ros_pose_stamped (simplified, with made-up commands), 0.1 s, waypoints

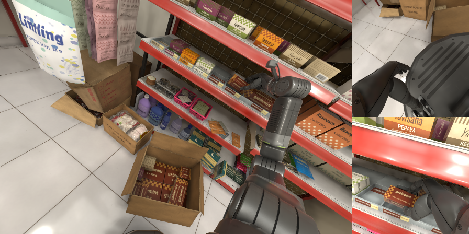R 359 -771 824, 51 -18 -84, 22 -92 33, 35, tips 16 23 124, 23 73 125, 7 73 125, -10 43 56, -22 42 51. L 170 131 305, -35 -13 -93, -91 28 31, 96, tips 15 12 123, 21 -106 124, 4 -106 125, -13 -107 122, -28 -104 102. Base. Head -48 29. Camera 286 -70 1050, 30 -65 -70, -66 -67 34
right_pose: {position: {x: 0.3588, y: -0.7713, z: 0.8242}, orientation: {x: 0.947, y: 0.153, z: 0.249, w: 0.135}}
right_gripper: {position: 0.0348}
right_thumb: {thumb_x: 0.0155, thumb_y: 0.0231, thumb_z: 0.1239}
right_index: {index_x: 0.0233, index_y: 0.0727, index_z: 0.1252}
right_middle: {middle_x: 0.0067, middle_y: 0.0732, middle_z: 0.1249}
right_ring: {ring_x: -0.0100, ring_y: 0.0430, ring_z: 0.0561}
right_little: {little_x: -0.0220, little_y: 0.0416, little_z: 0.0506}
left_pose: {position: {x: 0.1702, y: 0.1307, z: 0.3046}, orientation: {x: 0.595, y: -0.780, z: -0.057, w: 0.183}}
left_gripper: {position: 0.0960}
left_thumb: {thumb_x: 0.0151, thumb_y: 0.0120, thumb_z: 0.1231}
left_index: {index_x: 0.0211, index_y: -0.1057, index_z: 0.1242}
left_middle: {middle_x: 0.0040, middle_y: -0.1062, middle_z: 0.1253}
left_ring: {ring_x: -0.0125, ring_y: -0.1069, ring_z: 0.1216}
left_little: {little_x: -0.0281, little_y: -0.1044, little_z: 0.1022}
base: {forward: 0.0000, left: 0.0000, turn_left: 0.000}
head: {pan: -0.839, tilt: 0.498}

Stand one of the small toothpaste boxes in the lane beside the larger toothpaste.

right_pose: {position: {x: 0.3601, y: -0.7857, z: 0.8162}, orientation: {x: 0.951, y: 0.159, z: 0.226, w: 0.139}}
right_gripper: {position: 0.0204}
right_thumb: {thumb_x: 0.0196, thumb_y: 0.0632, thumb_z: 0.1070}
right_index: {index_x: 0.0218, index_y: 0.0512, index_z: 0.1189}
right_middle: {middle_x: 0.0054, middle_y: 0.0524, middle_z: 0.1166}
right_ring: {ring_x: -0.0102, ring_y: 0.0424, ring_z: 0.0559}
right_little: {little_x: -0.0217, little_y: 0.0416, little_z: 0.0505}
left_pose: {position: {x: 0.1699, y: 0.1309, z: 0.3046}, orientation: {x: 0.595, y: -0.780, z: -0.057, w: 0.183}}
base: {forward: -0.0006, left: -0.0007, turn_left: 0.000}
head: {pan: -0.834, tilt: 0.501}
